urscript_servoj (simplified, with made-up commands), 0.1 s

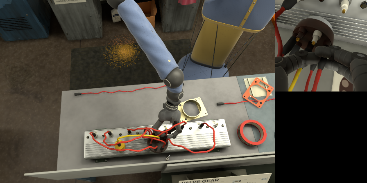R joints 105 37 -119 102 -47 -24 32, 953 -174 195, 60 6 -80, -40 89 -22, 0, tips 0 -13 158, 15 -2 156, -15 17 161. Torso joints 763. Base. Camera 1238 -183 1350, -38 -17 -91, -34 94 -3
servoj([1.8329, 0.6479, -2.0758, 1.7795, -0.8219, -0.4109, 0.5582])
rq_move(255)
set_thumb([0.000, -0.013, 0.158])
set_index([0.015, -0.002, 0.156])
set_middle([-0.015, 0.017, 0.161])
set_torso([0.763])
set_base([0.000, 0.000, 0.0000])

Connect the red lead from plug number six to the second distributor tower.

servoj([1.8318, 0.6487, -2.0757, 1.7783, -0.8205, -0.4109, 0.5555])
set_thumb([0.000, 0.005, 0.149])
set_index([0.015, -0.011, 0.148])
set_middle([-0.015, -0.013, 0.139])
set_base([0.000, 0.000, -0.0001])
